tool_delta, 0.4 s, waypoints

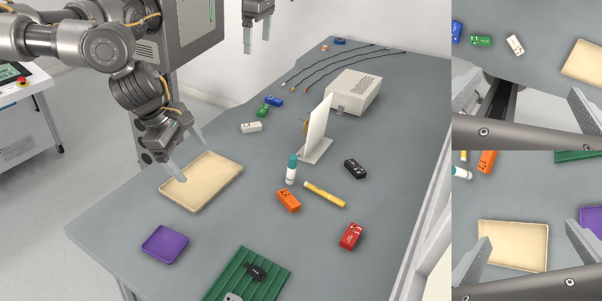R -82 464 564, 41 91 8, -37 25 -89, 94. L 86 333 921, 0 100 0, -49 0 -87, 110. Camera 1459, -1 62 79, 100 1 0

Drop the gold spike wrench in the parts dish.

R524437583519537488489 L500500500
